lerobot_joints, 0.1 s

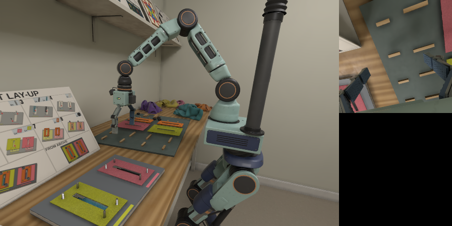R joints 2 33 30 106 -21 46 37, 476 175 76, 0 1 -100, 3 -100 -1, 138. Torso joints 335. Base. Camera 47 845 359, 29 -93 -24, -95 -31 6
{"j1.pos": 2.3, "j2.pos": 33.3, "j3.pos": 29.7, "j4.pos": 106.2, "j5.pos": -21.4, "j6.pos": 45.6, "j7.pos": 36.9, "grip.pos": 100, "t1.pos": 335.1, "forward.pos": 0.0, "left.pos": 0.0, "turn_left.pos": 0.0}

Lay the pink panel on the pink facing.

{"j1.pos": 8.2, "j2.pos": 33.4, "j3.pos": 29.1, "j4.pos": 105.8, "j5.pos": -21.4, "j6.pos": 46.0, "j7.pos": 29.9, "grip.pos": 100, "t1.pos": 334.7, "forward.pos": 0.0, "left.pos": 0.0, "turn_left.pos": 0.0}
